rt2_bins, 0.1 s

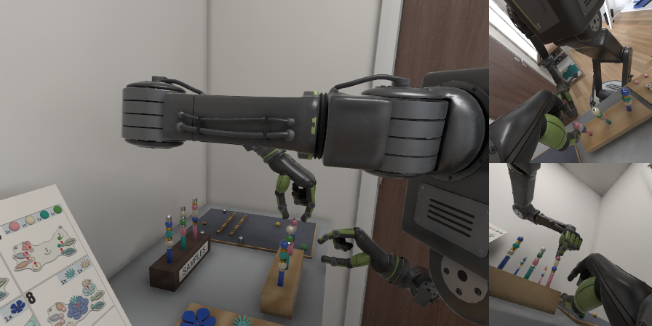R 315 137 60, 41 87 -26, 27 16 95, 15, tips 15 26 125, 15 68 125, 7 43 74, -10 40 66, -22 39 60. L 325 216 148, -1 0 -100, 51 86 0, 14, tips 15 -27 124, 15 -68 125, 7 -43 73, -10 -41 65, -21 -39 59. Base. Camera -271 478 404, 95 -23 -21, -22 -97 3

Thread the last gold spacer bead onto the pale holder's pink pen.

0 128 128 128 128 128 128 216 128 128 128 128 128 128 128 128 128 128 128 128 128 128 128 128 128 137 128 128 128 219 128 128 128 128 128 128 128 128 128 128 128 128 128 128 128 128 128 128
